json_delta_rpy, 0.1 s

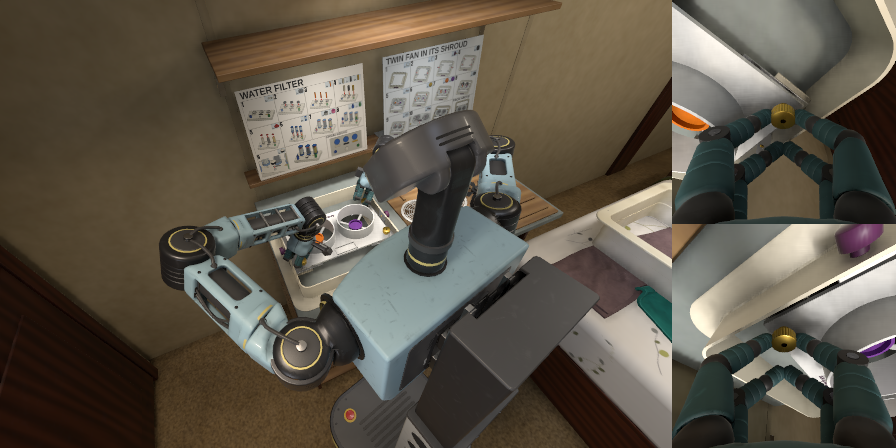R 535 -249 75, 23 26 -94, -74 68 1, 18, tips 19 -17 130, 19 17 131, -19 6 127, -19 -6 127. L 445 67 74, 27 15 -95, -46 89 1, 17, tips 19 16 131, 19 -18 131, -19 -6 127, -19 5 127. Base. Camera -133 283 828, 59 -37 -72, -58 -81 -6

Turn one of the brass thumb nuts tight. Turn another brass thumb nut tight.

{"right": {"position": {"x": -0.4, "y": -0.1, "z": 3.5}, "rotation": {"roll": 0.0, "pitch": -0.2, "yaw": 0.5}, "grip": 0.03, "thumb": {"thumb_x": 0.0, "thumb_y": -5.7, "thumb_z": 2.3}, "index": {"index_x": 0.0, "index_y": 11.2, "index_z": 4.5}, "middle": {"middle_x": 0.0, "middle_y": 4.8, "middle_z": 2.1}, "ring": {"ring_x": 0.0, "ring_y": -4.0, "ring_z": 2.1}}, "left": {"position": {"x": 0.1, "y": -0.2, "z": 1.9}, "rotation": {"roll": -0.1, "pitch": 0.4, "yaw": 0.5}, "grip": 0.03, "thumb": {"thumb_x": 0.0, "thumb_y": 6.1, "thumb_z": 3.0}, "index": {"index_x": -0.5, "index_y": -11.4, "index_z": 4.9}, "middle": {"middle_x": 0.0, "middle_y": -5.4, "middle_z": 2.5}, "ring": {"ring_x": 0.0, "ring_y": 4.5, "ring_z": 3.0}}}
